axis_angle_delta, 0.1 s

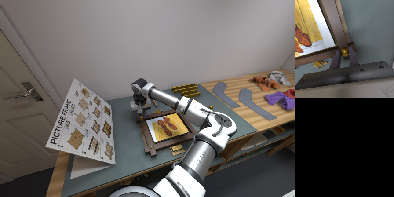R 698 -123 904, -1 0 -100, 6 100 0, 24. Base. Camera 251 -26 1428, 74 -23 -64, -30 -96 0

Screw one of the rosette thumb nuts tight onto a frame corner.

position: 0.0 0.1 0.0; rotation: -0.02 0.00 -1.00 31.5; gripper: 0.0
base: 0.0 0.0 0.0
